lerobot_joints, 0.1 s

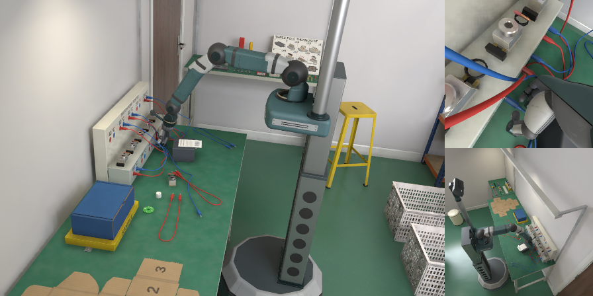R joints 4 78 72 18 90, 668 -10 829, 20 59 -78, 6 -81 -59, 13, tips 17 27 106, 18 67 108, 6 43 74. Torso joints 830. Base. Camera 48 1718 1824, 15 -87 -47, -97 -21 8
{"j1.pos": 4.2, "j2.pos": 78.2, "j3.pos": 72.4, "j4.pos": 18.1, "j5.pos": 89.7, "grip.pos": 14, "thumb_x.pos": 17.4, "thumb_y.pos": 27.0, "thumb_z.pos": 106.5, "index_x.pos": 17.6, "index_y.pos": 66.8, "index_z.pos": 107.9, "middle_x.pos": 5.7, "middle_y.pos": 43.2, "middle_z.pos": 74.2, "t1.pos": 830.3, "forward.pos": 0.0, "left.pos": 0.0, "turn_left.pos": 0.0}

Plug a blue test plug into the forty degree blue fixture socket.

{"j1.pos": 4.1, "j2.pos": 77.6, "j3.pos": 75.0, "j4.pos": 13.9, "j5.pos": 91.3, "grip.pos": 12, "thumb_x.pos": 17.4, "thumb_y.pos": 28.0, "thumb_z.pos": 105.4, "index_x.pos": 17.6, "index_y.pos": 64.8, "index_z.pos": 106.9, "middle_x.pos": 5.7, "middle_y.pos": 43.3, "middle_z.pos": 74.4, "t1.pos": 830.3, "forward.pos": 0.0, "left.pos": 0.0, "turn_left.pos": 0.0}
